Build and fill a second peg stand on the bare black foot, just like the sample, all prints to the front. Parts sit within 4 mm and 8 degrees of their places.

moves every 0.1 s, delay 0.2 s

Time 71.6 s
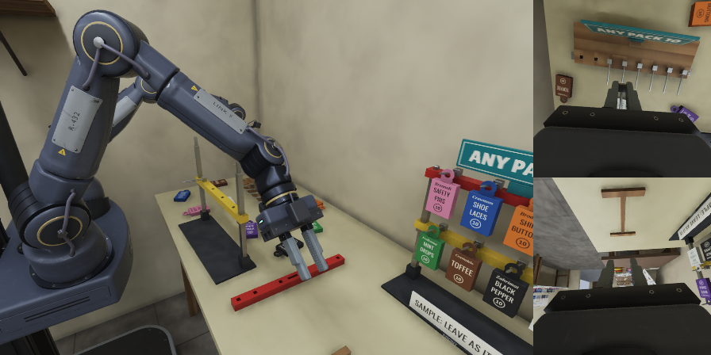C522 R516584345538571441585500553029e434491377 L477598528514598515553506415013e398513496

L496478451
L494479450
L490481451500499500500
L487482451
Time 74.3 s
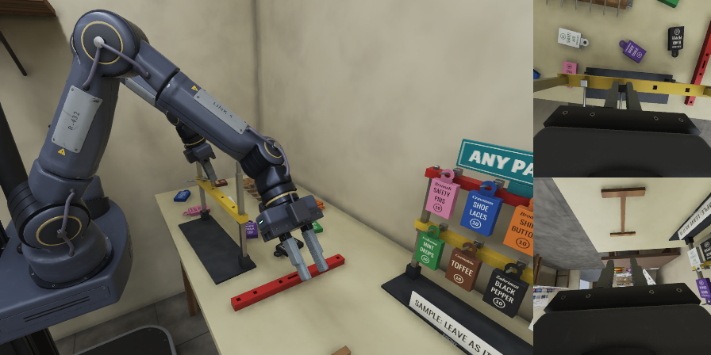C522 R516584345538571441585499553029e434491377 L453586458526595516553500415013e375487469

L499504500
L499504500
L499504500
L499505500
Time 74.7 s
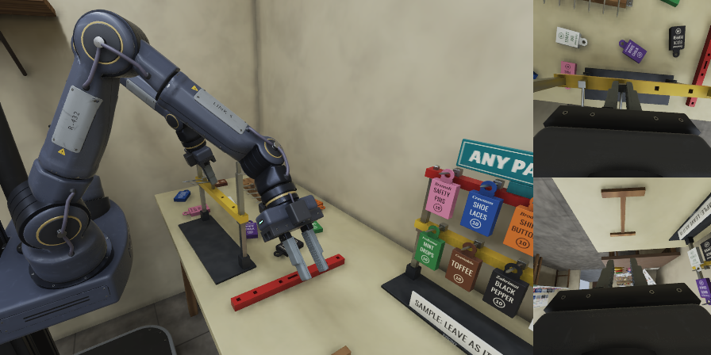C522 R516584345538571441585499553029e434491377 L453588458527595517553500415013e376487468

L499505500
L498505500
L498504500
L499504500
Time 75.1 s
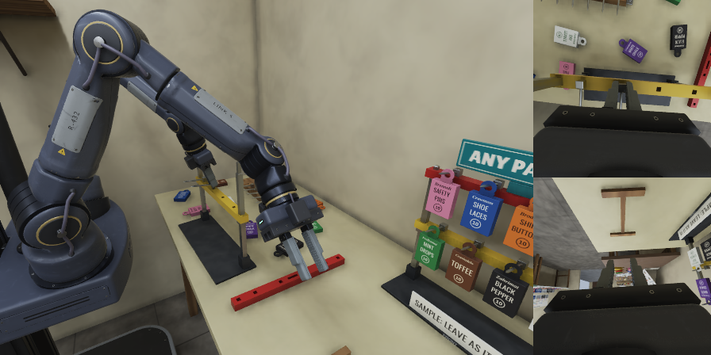C522 R516584345538571441585499553029e434491377 L453591458527595517553500415013e378487468

L499504501
L499503501
L499499500
hold
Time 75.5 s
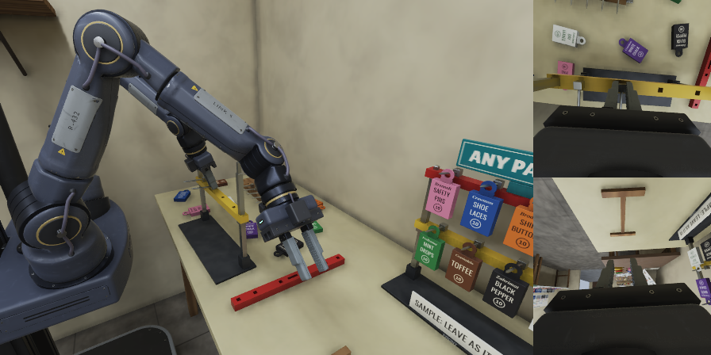C522 R516584345538571441585499553029e434491377 L453592458527595516553500415013e379488468

L499499500
hold
hold
hold
L499499501500500500515
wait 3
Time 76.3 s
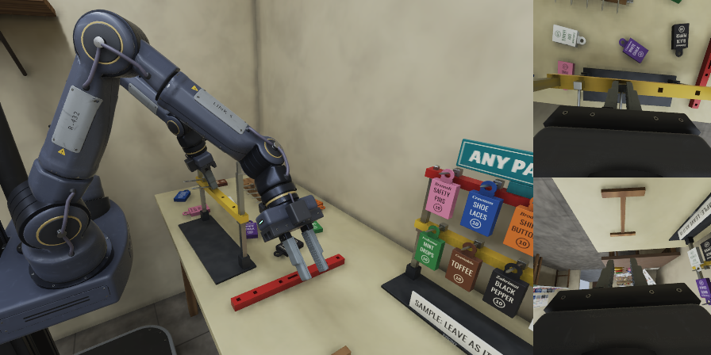C522 R516584345538571441585499553029e434491377 L453592458526595517553500415013e379488468

hold
hold
hold
hold
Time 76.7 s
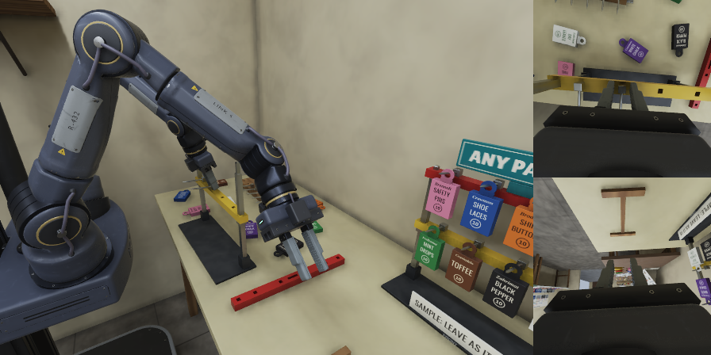C522 R516584345538571441585499553029e434491377 L453592458526595517553500415028e379488468

hold
L498497499
L495486498
L494475498501500500500
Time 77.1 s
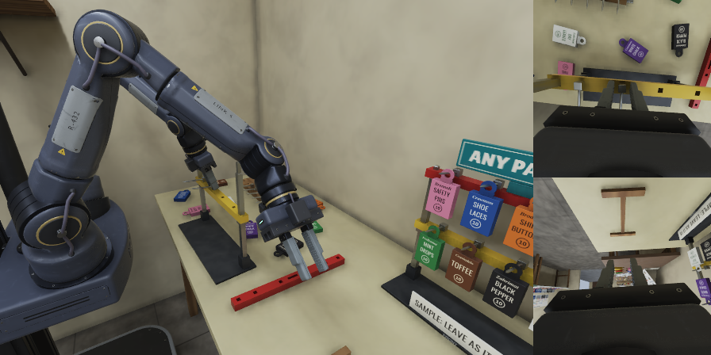C522 R517584345538571441585500553029e434491377 L453591458526595517553500415028e378488468

L501474509501498504500
L512482522501497509506
L522497534501496511500
L525510540501497509500
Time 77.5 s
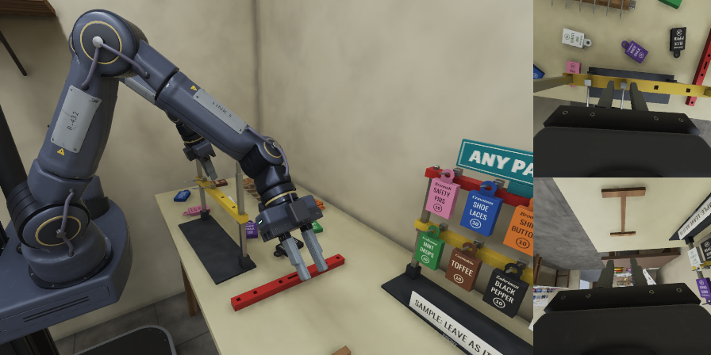C522 R516584345538571441585499553029e434491377 L455582462520596518555505417028e377487470

L524518544500498507500
L521521544500498505500
L518523545501499503500
L517524547
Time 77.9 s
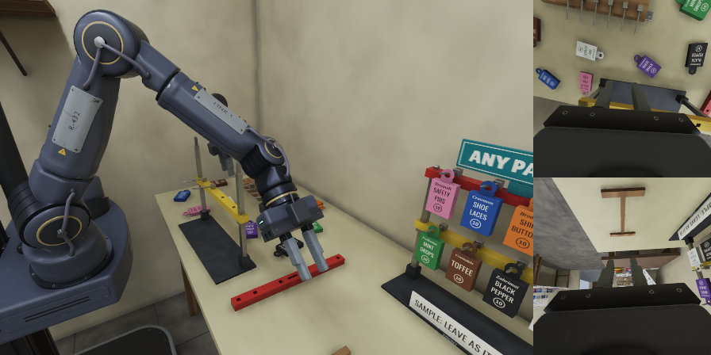C522 R517584345538571441584499553029e434491377 L467590482507598520557512419034e391497475

L515523547500501499500
L513523548500502498500
L512522549500502497500
L512520548500503495500
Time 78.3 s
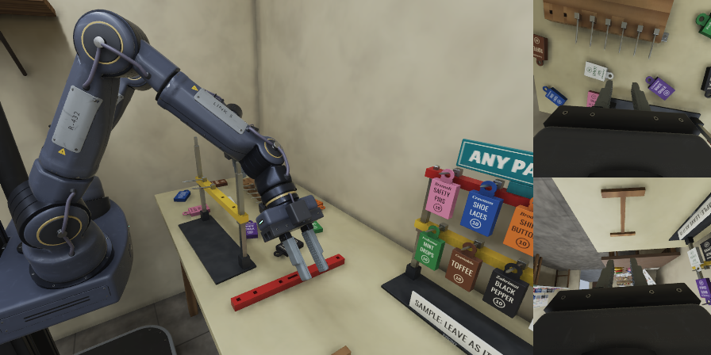C522 R516584345538571441584499553029e434491377 L474601503507598520556512418034e399507484

L512519550500503494500
L511519549500504493500
L511521549500504491500
L511523546500504490500
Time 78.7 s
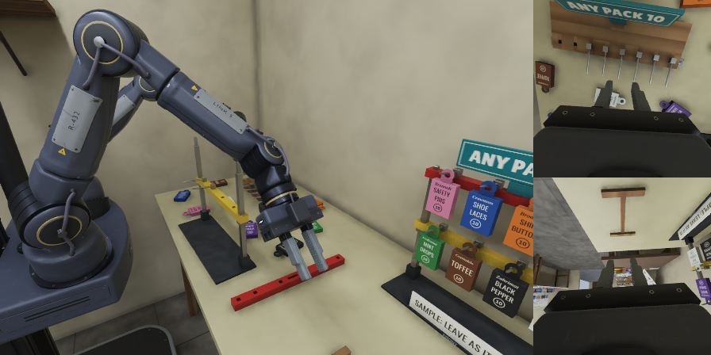C522 R516584345538571441584499553029e434491377 L479608522515597519553508416034e402516495

L509523534500504491500
L506522521500504493500
L503513508
L501503502
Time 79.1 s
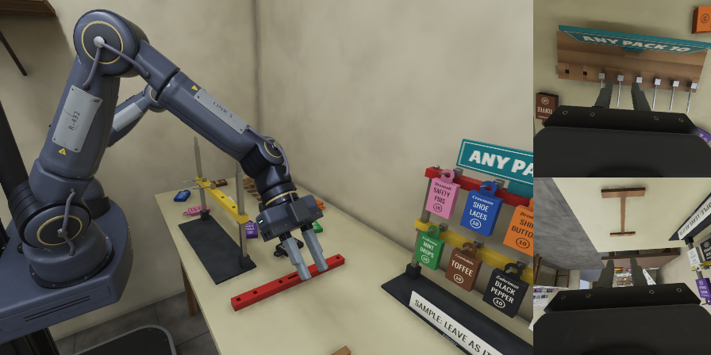C522 R516584345538571441584499553029e434491377 L484619537528595516548501412034e401526505

L500499499500500499500
hold
hold
hold
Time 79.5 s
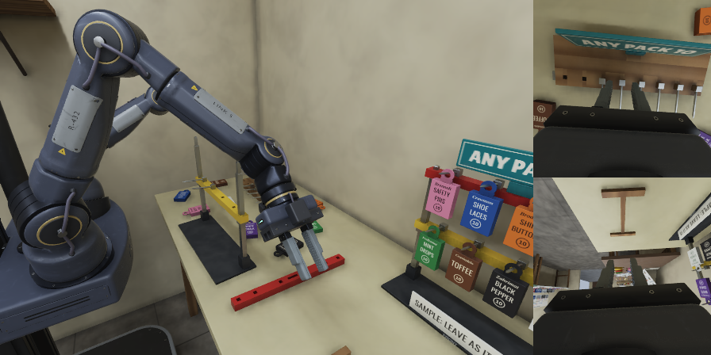C522 R516584345538571441585499553029e434491377 L484620538529594516548500412034e401527506

hold
hold
L500498499
hold
L499499499
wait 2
L500511501
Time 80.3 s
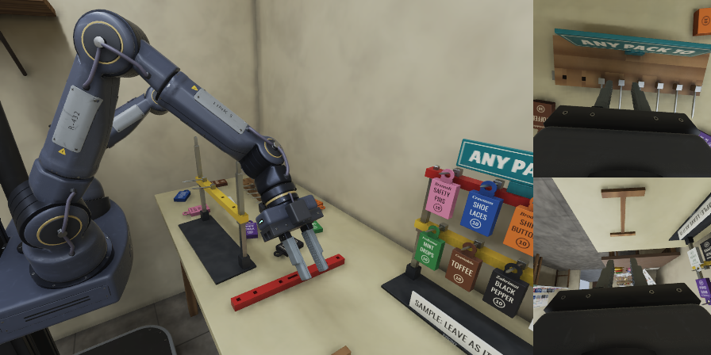C522 R516584345538571441585499553029e434491377 L484620537529594516548500412034e401527505

L501523501
L501527501
L500523501
L499513500
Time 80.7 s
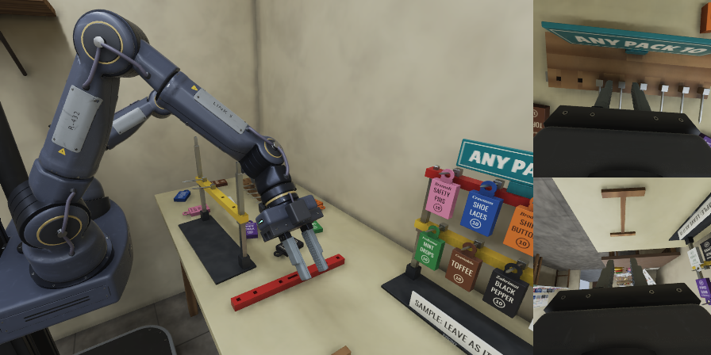C522 R516584345538571441585500553029e434491377 L485629538529594516548500412034e404532506

L499504500
hold
L499499500500500500466
hold
hold
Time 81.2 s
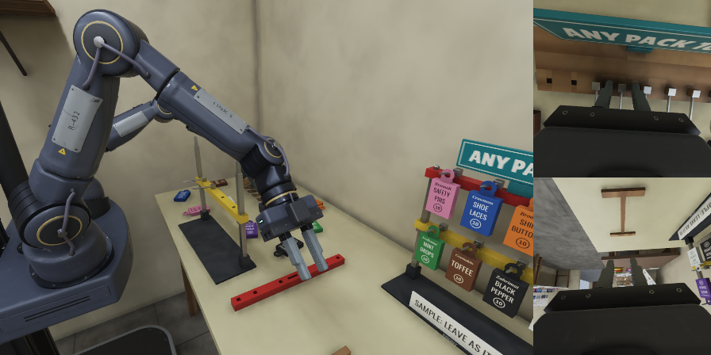C522 R516584345538571441585499553029e434491377 L485631538529594516548500412034e405535506

hold
hold
hold
hold
hold
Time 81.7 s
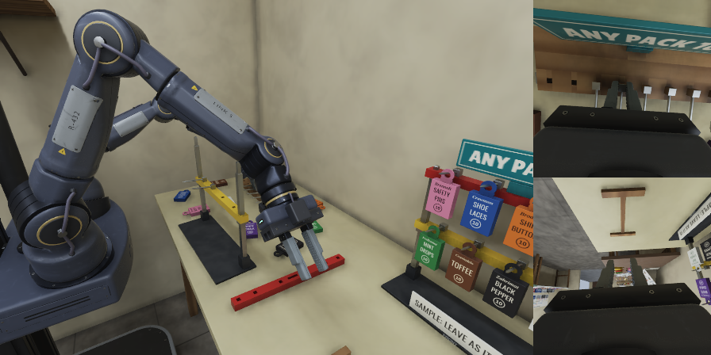C522 R516584345538571441585499553029e434491377 L485631538529594516548500412013e405535506

L499485500
L499471498
L498461487
L498461475
L498462463
